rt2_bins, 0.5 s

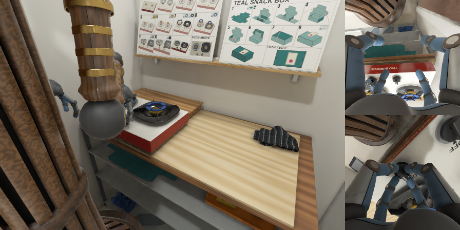R 368 -123 935, 0 0 -100, 89 -45 0, 34, tips 0 -26 178, 20 0 179, -1 28 178, -25 -1 180. L 268 139 983, 12 -7 -99, -22 97 -10, 120, tips 0 70 179, 69 0 179, 0 -69 179, -69 0 179. Base. Camera -374 -473 1362, 88 11 -47, 12 -99 -1

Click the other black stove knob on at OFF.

0 128 128 127 128 128 128 206 128 116 134 150 128 139 128 146 136 107 128 139 128 128 128 128 128 128 99 128 128 128 128 128 128 128 128 128 128 128 128 128 128 128
